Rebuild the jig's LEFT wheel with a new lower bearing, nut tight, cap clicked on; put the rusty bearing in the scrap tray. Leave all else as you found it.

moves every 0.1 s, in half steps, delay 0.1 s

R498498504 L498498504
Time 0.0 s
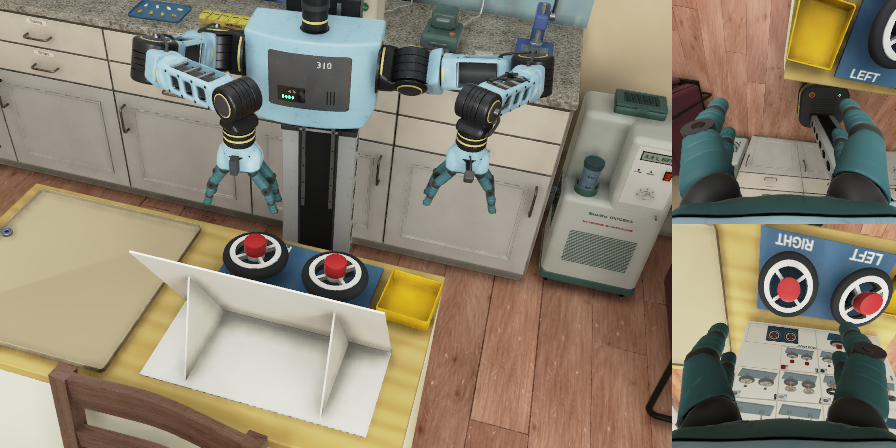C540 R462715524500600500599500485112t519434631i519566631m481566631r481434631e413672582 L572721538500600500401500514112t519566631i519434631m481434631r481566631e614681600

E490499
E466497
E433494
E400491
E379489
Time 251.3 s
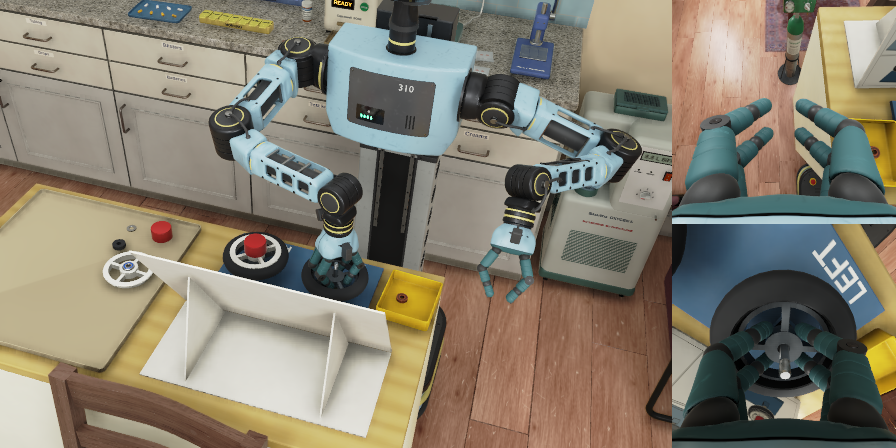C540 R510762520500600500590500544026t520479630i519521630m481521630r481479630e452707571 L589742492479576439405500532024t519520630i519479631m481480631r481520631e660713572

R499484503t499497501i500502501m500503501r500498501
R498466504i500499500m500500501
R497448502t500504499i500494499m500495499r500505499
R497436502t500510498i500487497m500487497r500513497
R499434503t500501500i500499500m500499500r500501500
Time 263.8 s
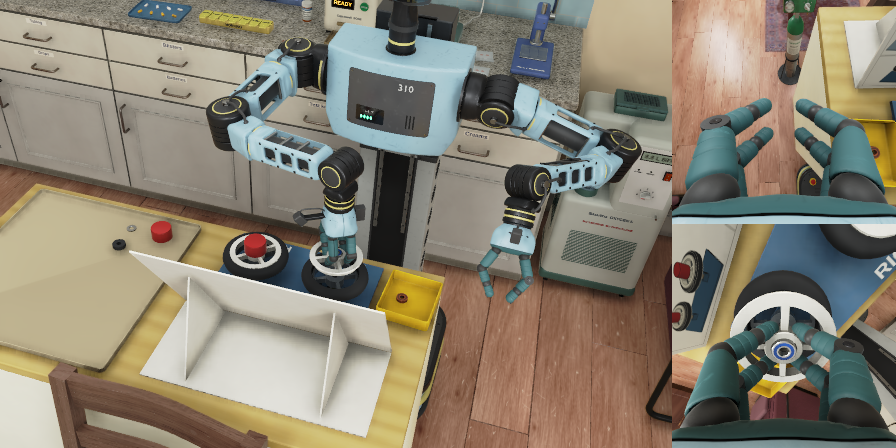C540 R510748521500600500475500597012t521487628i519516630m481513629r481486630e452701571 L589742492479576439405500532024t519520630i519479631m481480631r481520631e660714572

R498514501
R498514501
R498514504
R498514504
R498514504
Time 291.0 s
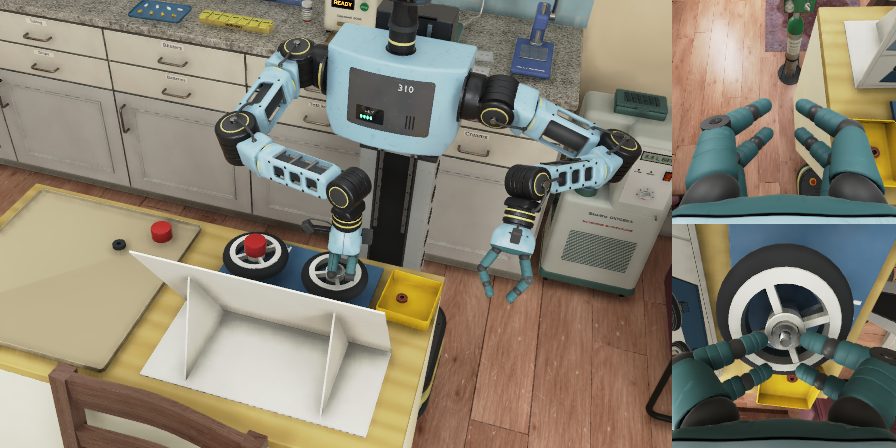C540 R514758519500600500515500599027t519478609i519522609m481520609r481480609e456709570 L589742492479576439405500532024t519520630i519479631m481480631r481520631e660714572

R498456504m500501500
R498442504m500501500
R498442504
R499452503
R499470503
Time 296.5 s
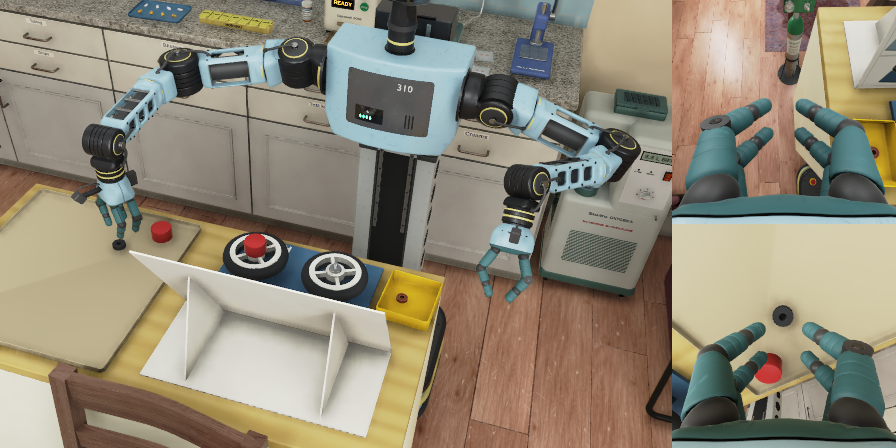C540 R389762555501600500434500575037t519473631i519527631m481527631r481473631e417702627 L589742492479576439405500532024t519520630i519479631m481480631r481520631e660714572

hold
hold
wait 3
R504498500
R504498500500498500500
hold
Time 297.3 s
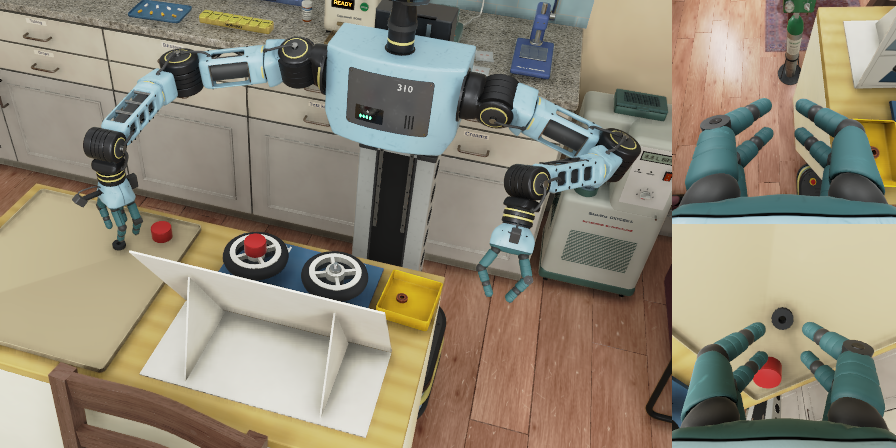C540 R389763555500600500434500575037t519473631i519527631m481527631r481473631e417703627 L589742492479576439405500532024t519520630i519479631m481480631r481520631e660713572

hold
hold
R503508501
R504518502500502500500
R504536502
R502548503
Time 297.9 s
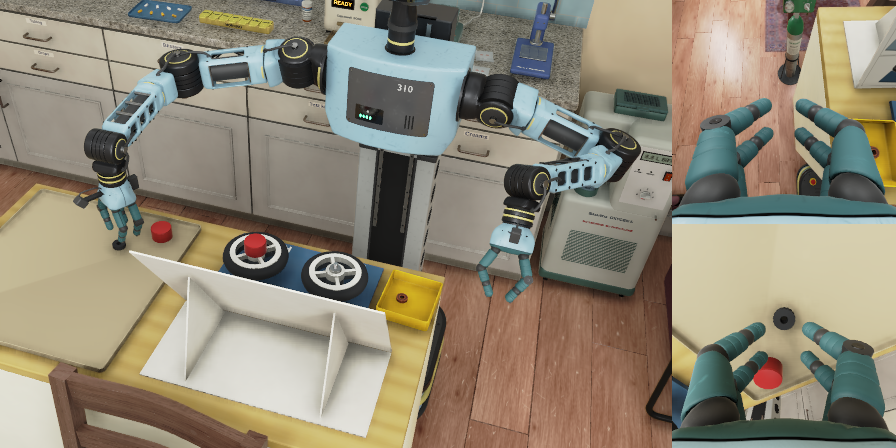C540 R389764555500600500433500574037t519473631i519527631m481527631r481473631e417703627 L589742492479576439405500532024t519520630i519479631m481480631r481520631e660713572

R502548503
R502538503
R502524503
hold
hold
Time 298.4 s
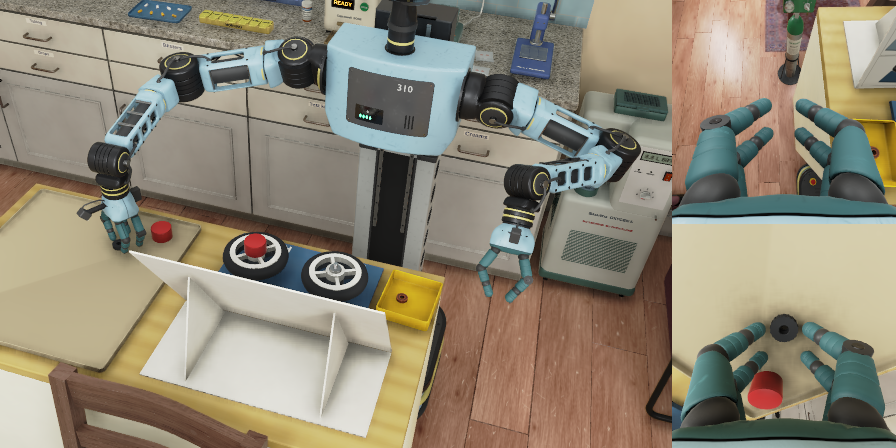C540 R389772556500600500434500575037t519473631i519527631m481527631r481473631e417705626 L589742492479576439405500532024t519520630i519479631m481480631r481520631e660714572

hold
hold
Rt500505500i500495500m500495500r500506500
hold
Rt500506500i500495500m500495500
Rt500506500i500495500m500494500r500506500
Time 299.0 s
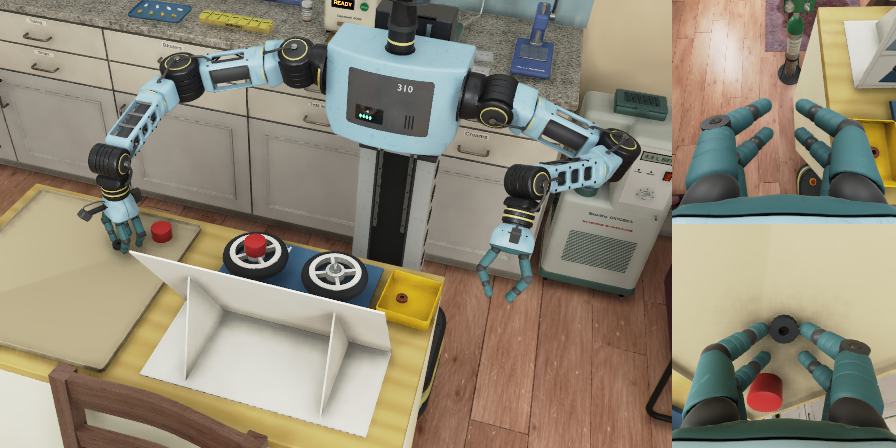C540 R389773556500600500434500575030t519477631i519523631m481524631r481477631e417705626 L589742492479576439405500532024t519520630i519479631m481480631r481520631e660714572

Rt500506500i500495500m500495500r500506500
Rt500501500i500499500m500495500r500506500
Rm500495500r500506500
Rm500495500r500506500
Rm500495500r500506500
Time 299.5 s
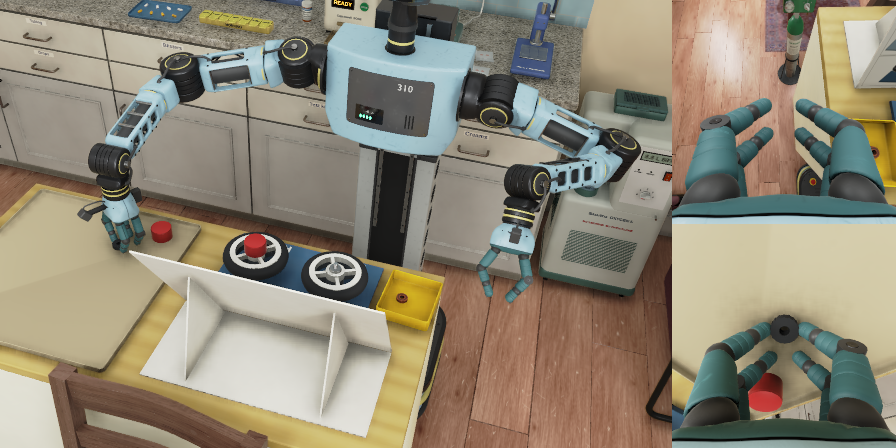C540 R389773556500600500434500575026t519480632i519522632m481517631r481485631e417705626 L589742492479576439405500532024t519520630i519479631m481480631r481520631e660713572

Rm500495500r500506500
Rm500495500r500506500
Rm500495500r500506500
Rm500495500r500505500
Rm500495500
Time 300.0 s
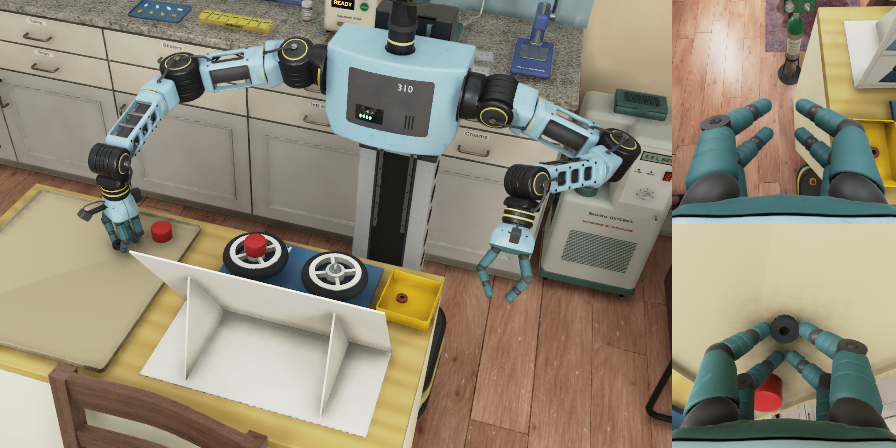C540 R389773556500600500434500575026t519480632i519522632m481510631r481493631e417705626 L589742492479576439405500532024t519520630i519479631m481480631r481520631e660713572

Rt500502499i500497499m500498499r500502499
Rt500507498i500490497m500492496r500509496
Rt500512496i500482494m500485492r500516491
Rt500514495i500479492m500482490r500519489
hold
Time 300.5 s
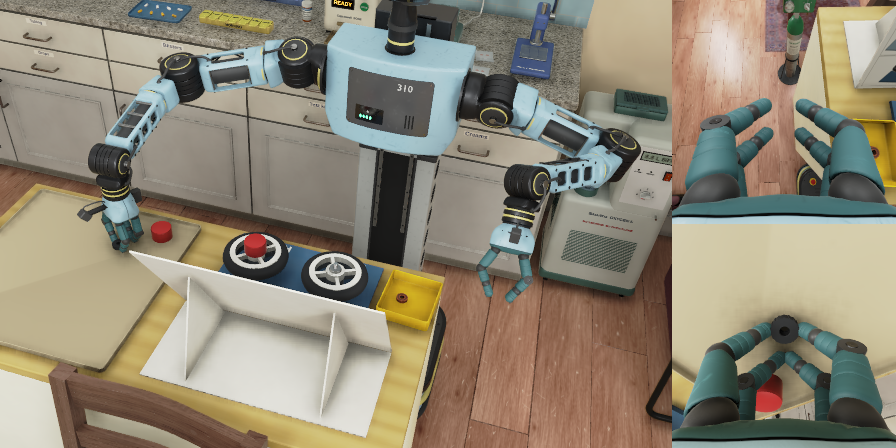C540 R389773556500600500434500575023t519482631i519520631m481507631r481496631e417705626 L589742492479576439405500532024t519520630i519479631m481480631r481520631e660713572

Ri500479492r500518490
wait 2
R501488502500496500500
R503474501500490500500
R504454500500480500500
R509438499500472500500
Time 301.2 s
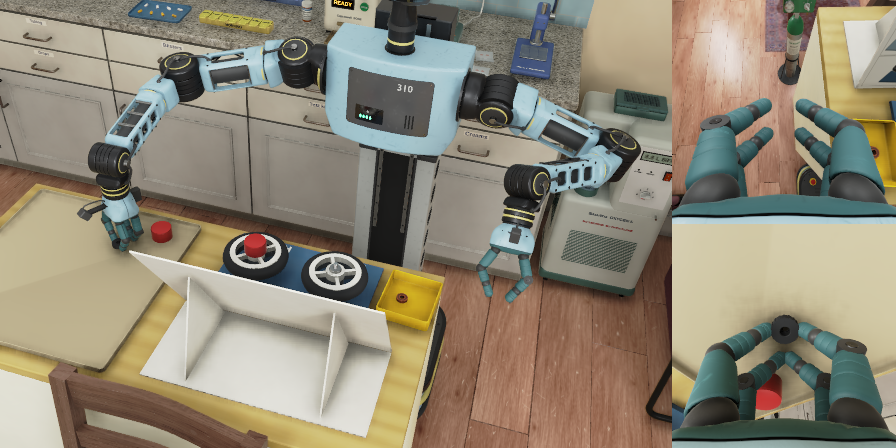C540 R389772556500600500432500574022t519482631i519520631m481507630r481496631e417705626 L589742492479576439405500532024t519520630i519479631m481480631r481520631e660714572

R515426498500464500500
R521418496500458500500
R531418492500454500500
R539422490500452500500e498480497
R549432488500452500500e497478492
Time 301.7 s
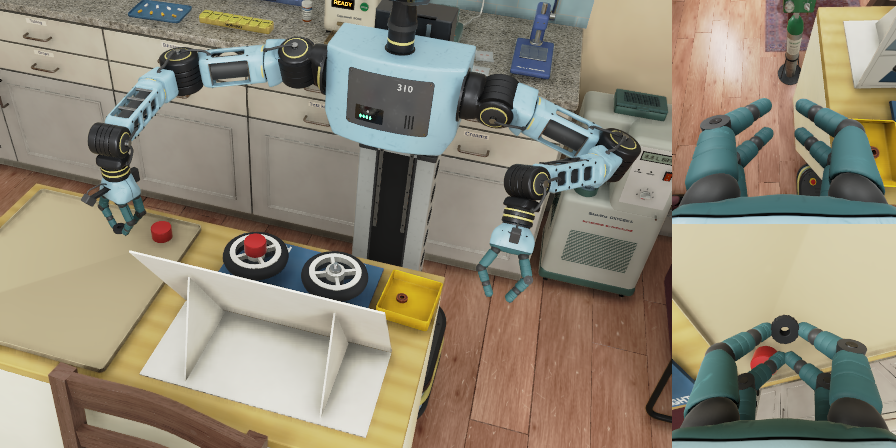C540 R392758554500600500417500555022t519482631i519520631m481507630r481496631e416702627 L589742492479576439405500532024t519520630i519479631m481480631r481520631e660713572

R557438485500450500500e499484491
R568450483502450499500
R575458481502450499500
R585468477502452499500
R593476475500452500500
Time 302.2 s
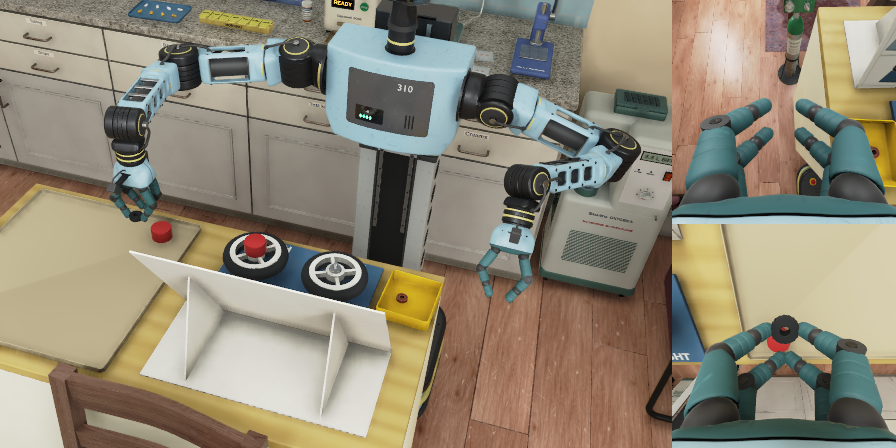C540 R404746551500600500403500524022t519482631i519520631m481507630r481496631e416699626 L589742492479576439405500532024t519520630i519479631m481480631r481520631e660713572

R601484472499452498500
R607492471499452498500
R611496470499450498500
R613498469500450500500
R615498468500450500500
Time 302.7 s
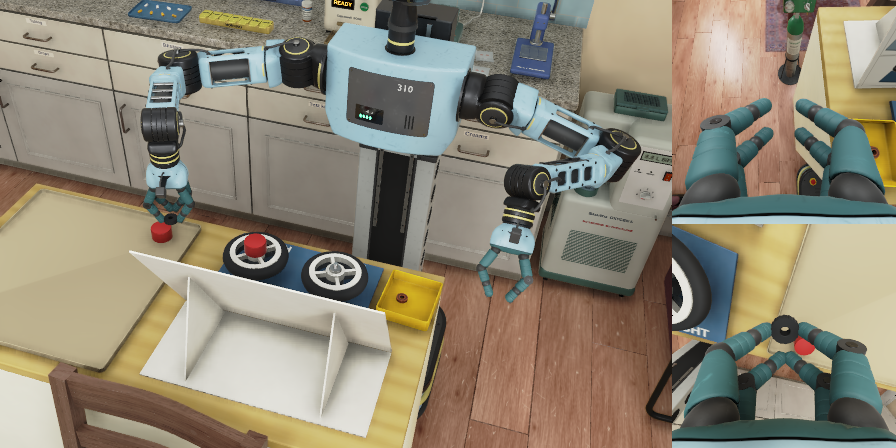C540 R423743545500600500400500491022t519482631i519520631m481507630r481496631e417700621 L589742492479576439405500532024t519520630i519479631m481480631r481520631e660713572

R615500468502452499500
R615500468501452497500
R615500468501450497500e521504435
R615498468499450498500
R616498470499450498500
